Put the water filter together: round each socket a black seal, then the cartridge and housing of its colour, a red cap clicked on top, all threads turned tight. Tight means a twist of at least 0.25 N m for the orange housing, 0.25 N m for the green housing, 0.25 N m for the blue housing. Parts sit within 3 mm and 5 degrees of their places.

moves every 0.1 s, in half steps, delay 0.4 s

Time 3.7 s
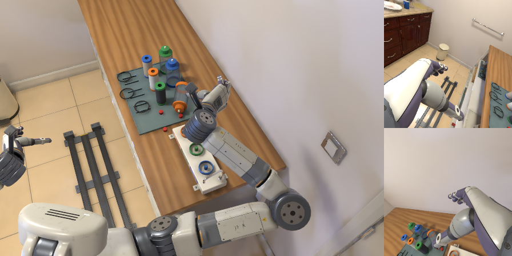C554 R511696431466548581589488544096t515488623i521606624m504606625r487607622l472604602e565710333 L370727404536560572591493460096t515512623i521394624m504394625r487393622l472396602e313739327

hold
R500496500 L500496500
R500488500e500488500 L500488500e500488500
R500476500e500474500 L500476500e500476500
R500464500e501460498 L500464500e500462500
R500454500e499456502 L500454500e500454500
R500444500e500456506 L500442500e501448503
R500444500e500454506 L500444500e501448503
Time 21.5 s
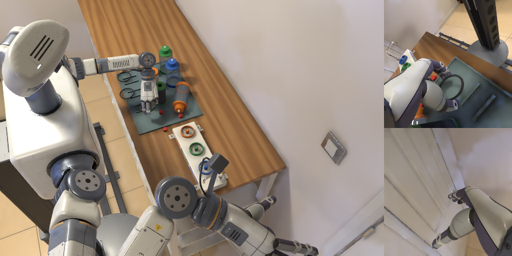C554 R545650300582548532542488410096t515488623i521606624m504606625r487607622l472604602e447664249 L454799492500600500495500600056t515488624i524417625m507417626r490460563l479461557e380742495

L575492413e566530461
L574496411
L573498412t500502500i500499500m500499500
L573498412t500499500i500501500m500501500
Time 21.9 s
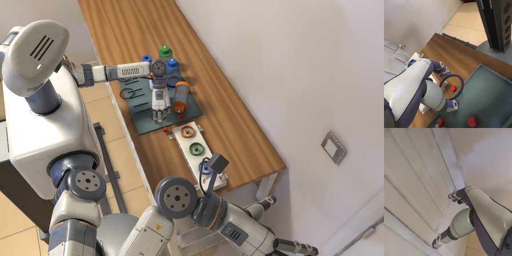C554 R545650300582548532542488410096t515488623i521606624m504606625r487607622l472604602e447664249 L470795473501600500495500600056t515488624i524417625m507417626r490459564l479461558e391747490

L575498413499500497500t500502500i500499500m500499500
L576498411t500499500i500501500m500501500l500500501
L575500413
L575500413
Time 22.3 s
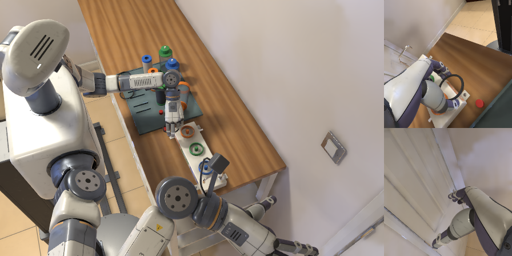C554 R545650300582548532542488410096t515488623i521606624m504606625r487607622l472604602e447663249 L483794458501600500495500600057t515489624i524417625m507417625r490459564l479461558e405752482

L575500413
L576498411
L572498414e573482459
L565498423e564480464
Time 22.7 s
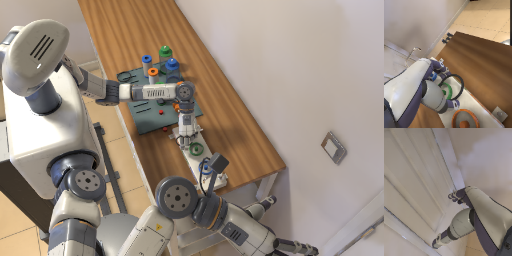C554 R545650300582548532542488410096t515488623i521606624m504606625r487607622l472604602e447663249 L497794441501600499495501600057t515489624i524417625m507417626r490459564l479461559e420753473

L555498436e554482465
L535500459499498497500e532490473
hold
L503500497t500501500i500498500m500498500
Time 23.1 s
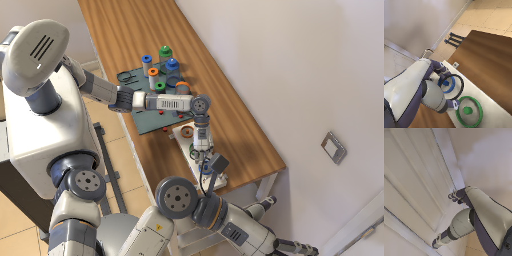C554 R545650300582548532542488410096t515488623i521606624m504606625r487607622l472604602e447663249 L512794424501600499495501600056t515489624i524417625m507417626r490459564l479461559e435750464

Lt500499500i500501500m500501500
Lt500501500i500499500m500499500
L500502500502500501500t500498500i500502500m500501500
L501508498507500498500t500498500i500501500
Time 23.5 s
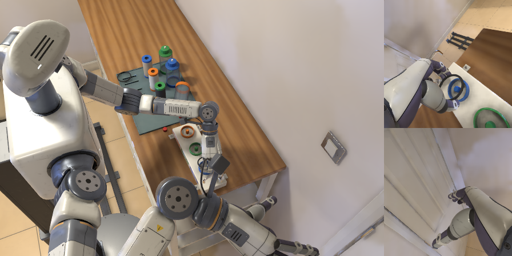C554 R545650300582548532542489410096t515488623i521606624m504606625r487607622l472604602e447663249 L516794419502600499495501600057t515489624i524417625m507417626r490459564l479461559e439749460

L499512496509502497500
L499516496511502497500
L499518496511500497500i500501500
L501522498
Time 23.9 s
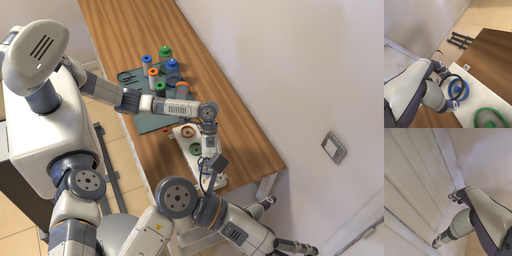C554 R545650300582548532542488410096t515488623i521606624m504606625r487607622l472604602e447663249 L517795419502600500494500600057t515489625i524417625m507417626r490459564l479461559e439749460

L501524498504500499500
L500526500
L500522500
L500514500
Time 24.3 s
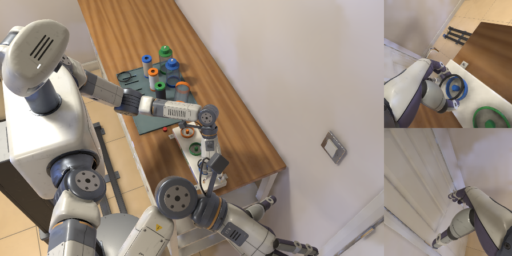C554 R545650300582548532542488410096t515488623i521606624m504606625r487607622l472604602e447663249 L517798418504600507495493600056t515488625i524417625m507417626r490459564l479461559e439749459

hold
hold
hold
hold
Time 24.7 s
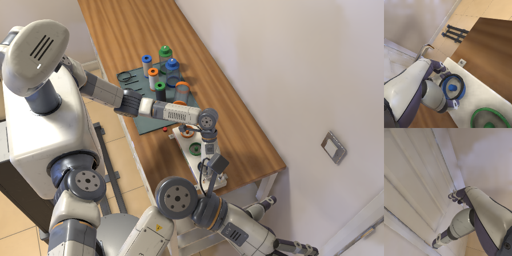C554 R545650300582548532542488410096t515488623i521606624m504606625r487607622l472604602e447663249 L517802418504600508495492600057t515488625i524417625m507417626r490459564l479461559e439750458

Lt500499500i500501500
Lt500499500i500499500m500499500
Lt500501500i500498500m500497500
Lt500503500i500496500m500495500
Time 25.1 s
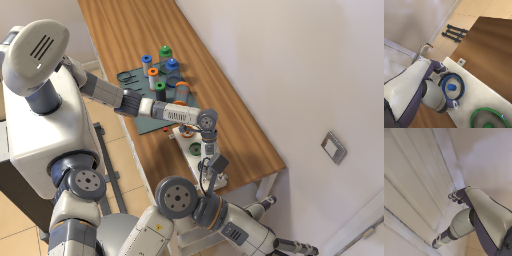C554 R545650300582548532542488410096t515488623i521606624m504606625r487607622l472604602e447663249 L517802418504600508495492600058t515490625i524417625m507417626r490459564l479461559e439750458

Lt500511500i500489500m500489500r500500501
Lt500511500m500491500
Lt500507500i500495500l500500501
Lt500501500r500501501
